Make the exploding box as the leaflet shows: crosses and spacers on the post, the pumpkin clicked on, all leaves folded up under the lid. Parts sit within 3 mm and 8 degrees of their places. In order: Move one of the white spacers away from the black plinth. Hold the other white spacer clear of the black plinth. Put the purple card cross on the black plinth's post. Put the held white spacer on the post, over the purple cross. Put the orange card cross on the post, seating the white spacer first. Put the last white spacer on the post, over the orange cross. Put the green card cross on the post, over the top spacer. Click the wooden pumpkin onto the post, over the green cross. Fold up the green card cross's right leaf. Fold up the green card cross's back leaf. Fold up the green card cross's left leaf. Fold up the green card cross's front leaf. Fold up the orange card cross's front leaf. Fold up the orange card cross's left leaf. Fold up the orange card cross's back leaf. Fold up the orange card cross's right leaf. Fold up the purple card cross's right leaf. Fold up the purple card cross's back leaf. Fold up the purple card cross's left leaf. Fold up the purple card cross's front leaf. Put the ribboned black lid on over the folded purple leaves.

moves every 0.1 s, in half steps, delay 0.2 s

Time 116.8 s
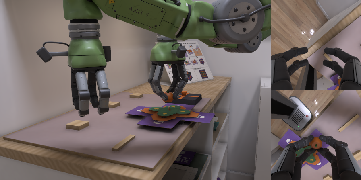C511 R520539427501600500406501467013t519487646i518516646m482509645r482494644e585500461 L474537375500600500466500594038t519527630i518473631m482473631r482527630e548491385

R513522573t498516492i503479490m503491496r502506498 L528544444500520500500
R516528588i503479490m503491496r502506497 L521536454498516501500
R516528591502502499500i503479490m503491496r502506497 L515522474498510501500
R517526582i503479490m503491497r502506498 L508508491
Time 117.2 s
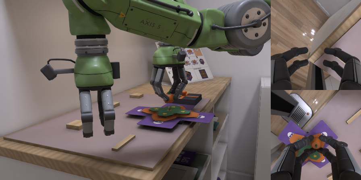C511 R523543440500600499406500467013t519487646i518516646m482509645r482494645e590503466 L479545365501600501479499598038t519527630i518473631m482473631r482527630e552494383

R512520566i503479490m503491497r502506498
R509514546503500500500i503479490m503491496r502506498
R506510525i503479490m503491496r502506498
R504510509i503478490m503491496r502506498 L502498499
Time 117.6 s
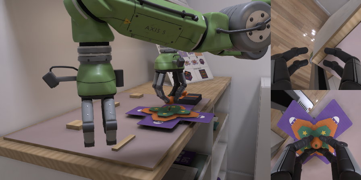C511 R525548456501600499405501468013t519487646i518516646m482509645r482494645e597506472 L480547363500600500482500598038t519527630i518473631m482473631r482527630e553496383

R503510500i503478490m503491496r502506497
R502508499i503478489m503491496r502506497
R501504502i503478489m503491496r502506497
Ri503478489m503491496r502506497
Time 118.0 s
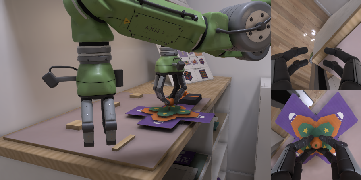C511 R526550457501600500405501467013t519487646i518516646m482509645r482494645e598508473 L480547363500600500482500598038t519527630i518473631m482473631r482527630e553495383

R503500500i503479490m503491497r502506498
R503500500i503479490m503492497r502506498
Ri503479490m503492497r502507498
Ri503479490m503491496r502507497
Ri503479490m503491496r502507497
